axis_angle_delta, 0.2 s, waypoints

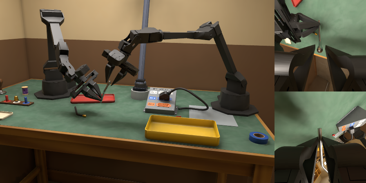R 294 -119 77, -1 78 -63, -76 40 50, 7. L 341 -60 163, 0 -49 -87, 9 87 -49, 22. Camera 1218 225 384, -94 -19 -27, -20 98 2

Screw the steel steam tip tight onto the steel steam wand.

right position: 0.0 0.0 0.0; gripper: 0.0
left position: -0.1 0.2 -0.1; rotation: 0.02 0.50 0.87 25.6; gripper: 2.2
